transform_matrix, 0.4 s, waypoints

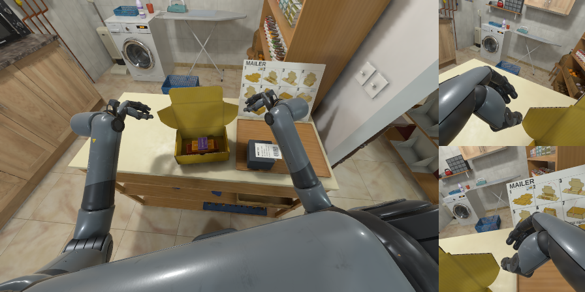R 609 -249 1041, 41 65 -64, 85 -53 0, 26, tips 17 25 124, 25 68 125, 6 68 125, -15 69 121. L 652 187 1044, 27 -71 -65, -94 -35 -1, 26, tips 16 -25 124, 25 -68 125, 6 -68 124, -15 -69 121. Base. Head -12 55. Camera 121 -15 1478, 56 -12 -82, -21 -98 0
right matrix: 0.336 0.847 0.411 0.609 0.542 -0.531 0.651 -0.249 0.770 0.004 -0.638 1.041; gripper: 0.026; thumb: 0.017 0.025 0.124; index: 0.025 0.068 0.125; middle: 0.006 0.068 0.125; ring: -0.015 0.069 0.121
left matrix: 0.222 -0.937 0.270 0.652 -0.606 -0.349 -0.714 0.187 0.764 -0.006 -0.646 1.044; gripper: 0.026; thumb: 0.016 -0.025 0.124; index: 0.025 -0.068 0.125; middle: 0.006 -0.068 0.124; ring: -0.015 -0.069 0.121
base: 0.000 0.000 0.000
head: -0.209 0.959

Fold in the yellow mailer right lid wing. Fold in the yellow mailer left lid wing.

right matrix: 0.331 0.850 0.409 0.616 0.541 -0.526 0.656 -0.195 0.773 0.004 -0.634 1.042
left matrix: 0.226 -0.932 0.284 0.649 -0.598 -0.363 -0.715 0.132 0.769 -0.008 -0.639 1.044; gripper: 0.027
head: -0.212 0.957
